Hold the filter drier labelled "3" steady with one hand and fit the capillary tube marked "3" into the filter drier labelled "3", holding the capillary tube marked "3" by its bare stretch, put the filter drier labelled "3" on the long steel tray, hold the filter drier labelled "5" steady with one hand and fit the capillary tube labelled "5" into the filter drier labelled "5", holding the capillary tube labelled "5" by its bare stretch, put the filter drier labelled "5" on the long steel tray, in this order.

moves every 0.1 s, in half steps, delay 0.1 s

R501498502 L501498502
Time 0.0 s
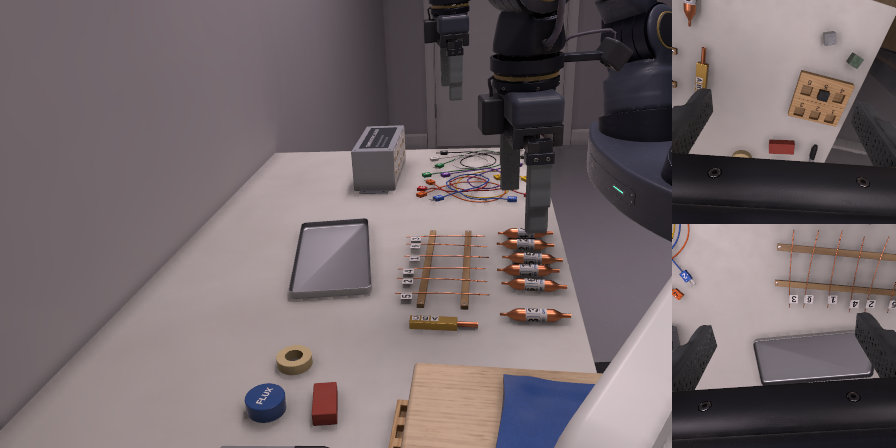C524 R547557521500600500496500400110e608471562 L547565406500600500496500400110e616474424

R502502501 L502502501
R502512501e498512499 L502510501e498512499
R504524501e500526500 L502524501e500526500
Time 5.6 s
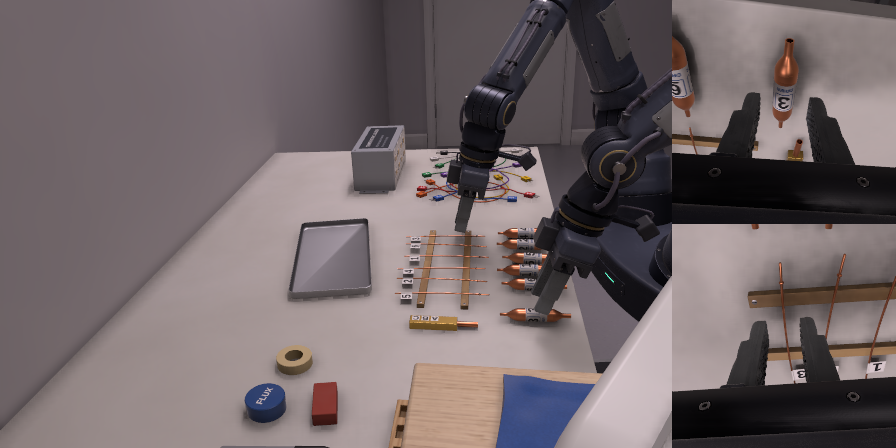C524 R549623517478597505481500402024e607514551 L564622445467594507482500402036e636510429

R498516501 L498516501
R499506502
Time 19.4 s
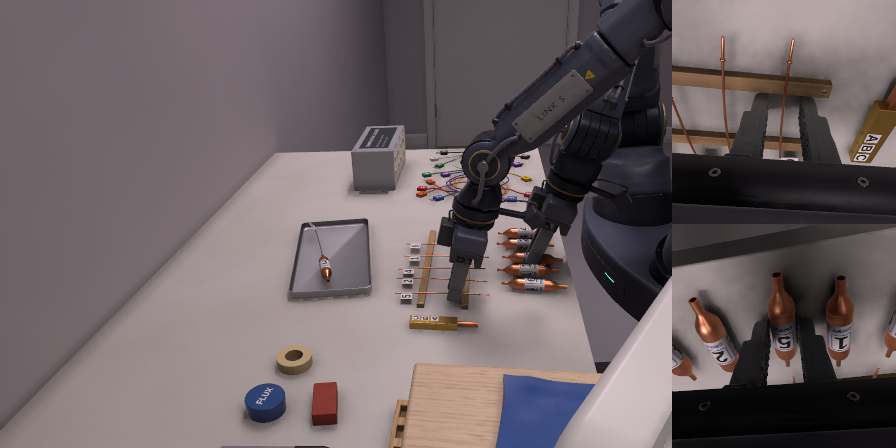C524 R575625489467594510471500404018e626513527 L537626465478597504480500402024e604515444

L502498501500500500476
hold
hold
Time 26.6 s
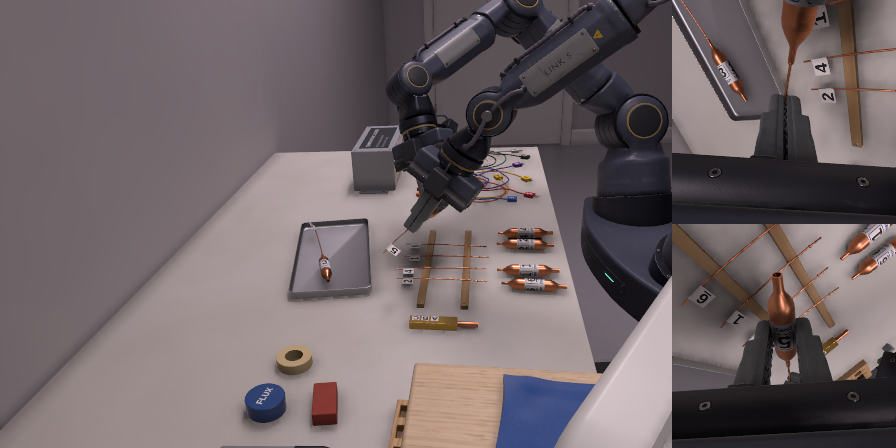C524 R537604503513585448571456445017e588529579 L523605486446583513570553452001e615509460

hold
hold
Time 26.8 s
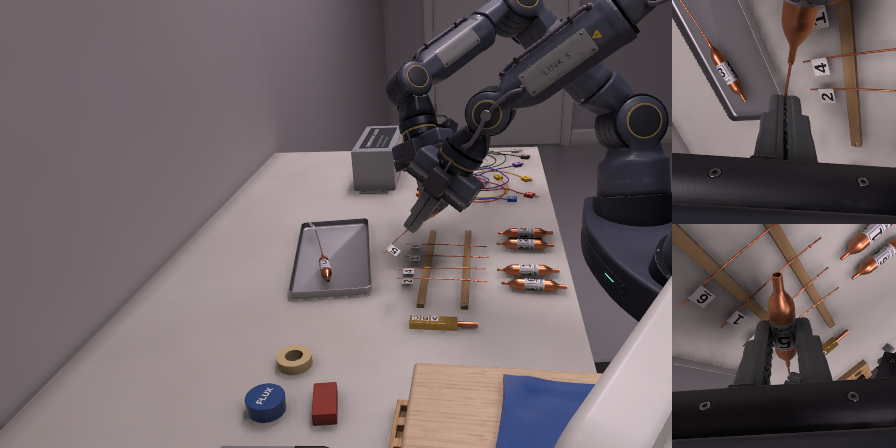C524 R537604503512585448571456445017e588529579 L523605486446583513571553452003e615509460

hold
hold
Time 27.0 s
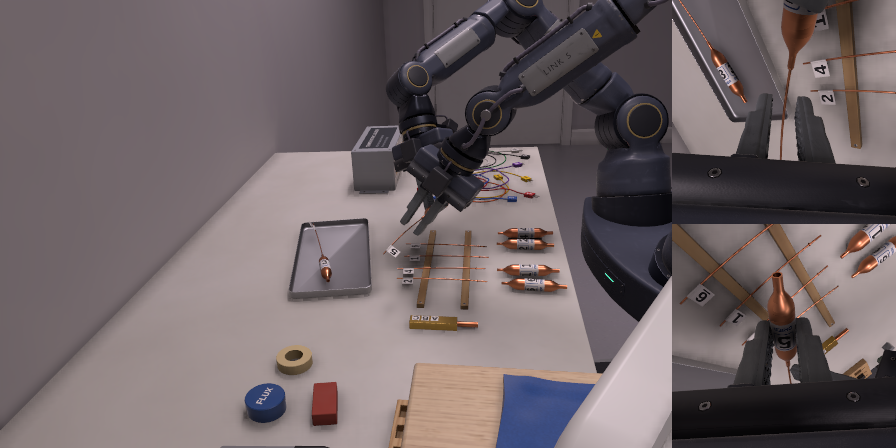C524 R537604503512585448571456445017e588529579 L523604487446583513570553452024e615509460

hold
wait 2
R496500505501496502500 L507492498
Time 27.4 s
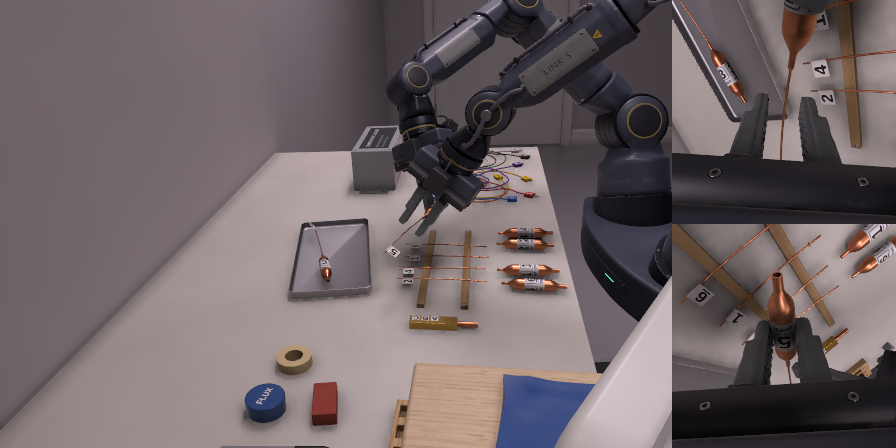C524 R537604503512585448571456445017e588529579 L523604487446583513570553452024e615509460

R486502513500490506500 L512484495
R471506521501482513500 L516472486
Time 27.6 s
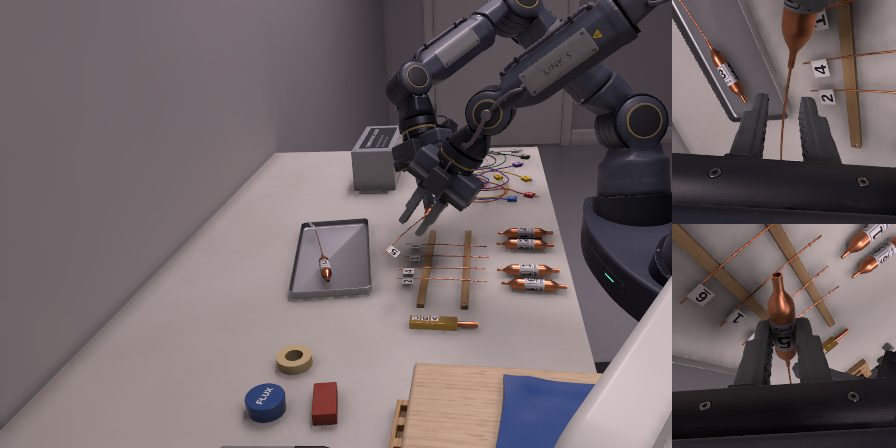C524 R536604504512585449573457447017e588530580 L524604486446583513570553452024e616508459

R459508530502476517500 L516466473
R453508535503474519500 L514464462
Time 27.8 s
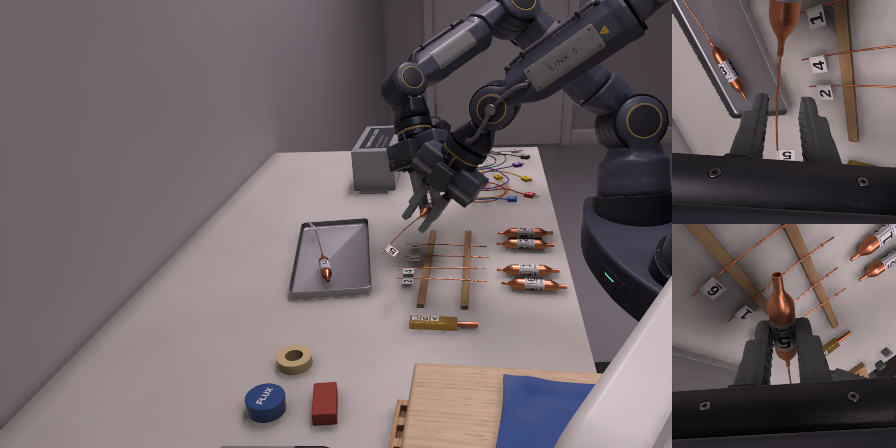C524 R532605506512586450579461452017e586532580 L525600484446583513570553452024e620507456

R448510538502472521500 L512468458
R446510537502470523500 L508476463
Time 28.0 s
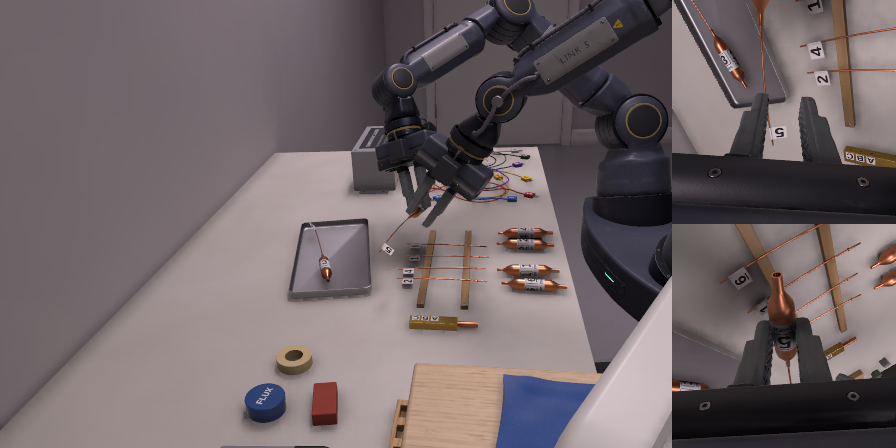C524 R527606510511587451585467460017e583535581 L527597480446583513570553453024e623507451

R446510539502468523500 L504486472
R448510540502470521500 L499494487
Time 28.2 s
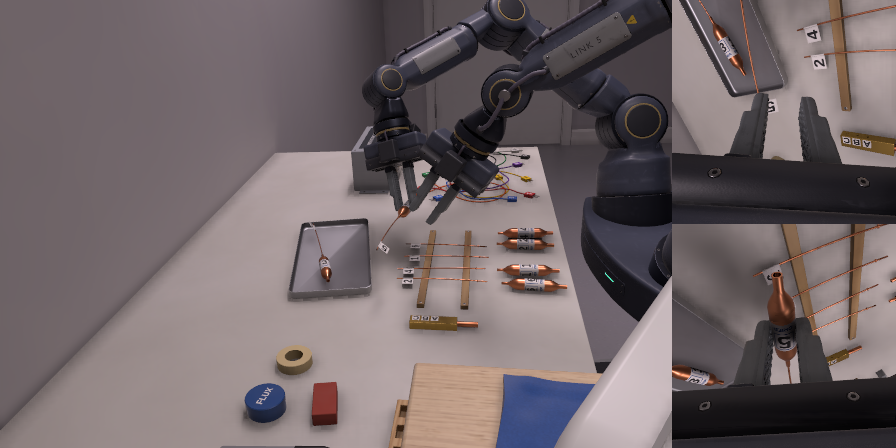C524 R521607514509588453592475470017e581538581 L527595477446583513570553453024e624507449

R448510540502470521500 L501496496
R446510539502470521500 L502498501
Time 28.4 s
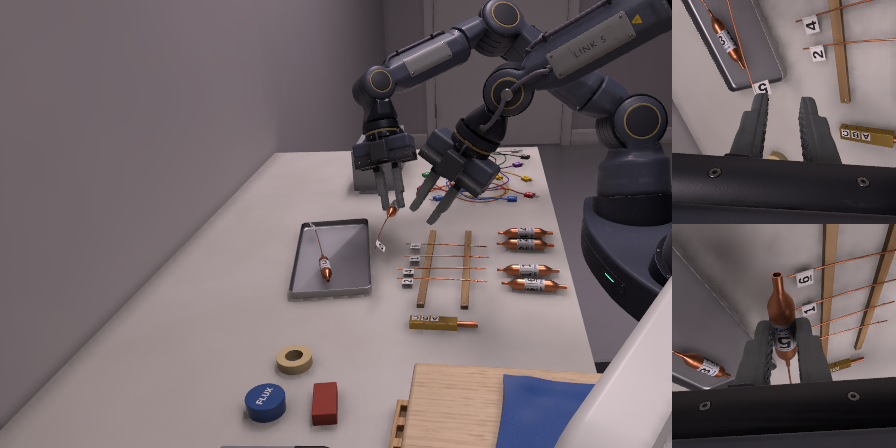C524 R516608518507589455596482480017e579541581 L527595476446583513570553452024e624507448

R446512537502470521500
R448514529501474519500
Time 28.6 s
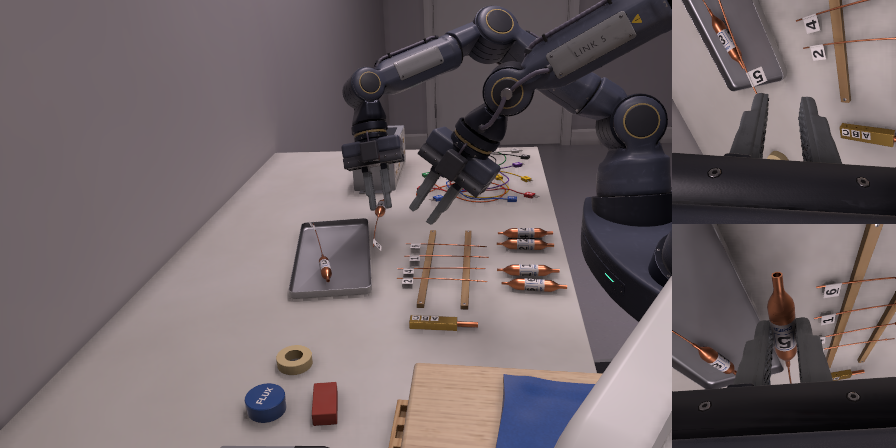C524 R510610522505590456599490491017e576545581 L527594476446583513570553452024e624507448

R450518524502478517500
R453526512501486511500
